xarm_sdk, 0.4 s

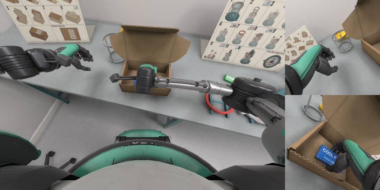R 424 -12 22, 9 -7 -99, 99 -7 9, 53, tips 14 10 124, 21 78 125, 4 79 125, -12 79 121, -27 89 109. L 459 244 105, 24 -18 -95, -97 6 -25, 30, tips 15 -25 124, 21 -69 125, 4 -70 125, -12 -70 121, -28 -72 109. Base. Head 0 54. Camera 149 0 437, 42 0 -91, 0 -100 0
right.set_servo_cartesian([424.5, -12.0, 22.4, 174.6, 3.6, 85.6])
right.set_gripper_position(473)
right.move_thumb(14.2, 10.1, 124.4)
right.move_index(21.1, 78.2, 125.3)
right.move_middle(4.1, 78.9, 125.4)
right.move_ring(-12.2, 78.5, 121.4)
right.move_little(-27.3, 88.5, 109.4)
left.set_servo_cartesian([459.3, 244.2, 104.6, -165.1, -9.3, -96.0])
left.set_gripper_position(263)
left.move_thumb(15.0, -24.5, 124.4)
left.move_index(20.9, -69.0, 125.4)
left.move_middle(3.8, -69.6, 125.2)
left.move_ring(-12.1, -70.3, 121.4)
left.move_little(-27.7, -71.7, 109.4)
base.move(0.0, 0.0, 0.0)
head.move(0.0, 54.3)

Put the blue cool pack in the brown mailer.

right.set_servo_cartesian([424.3, -12.0, 22.9, 174.7, 3.6, 85.6])
right.set_gripper_position(512)
right.move_thumb(14.3, 7.7, 124.6)
right.move_index(21.2, 81.4, 125.6)
right.move_middle(4.1, 81.8, 125.7)
right.move_ring(-12.2, 81.1, 121.4)
right.move_little(-27.3, 90.9, 108.3)
left.set_servo_cartesian([459.4, 244.2, 105.0, -165.3, -9.3, -95.9])
left.set_gripper_position(261)
left.move_thumb(14.9, -24.2, 124.5)
left.move_index(20.9, -68.7, 125.3)
left.move_middle(3.8, -69.7, 125.3)
left.move_little(-26.9, -72.1, 109.5)
base.move(0.1, -0.2, 0.0)
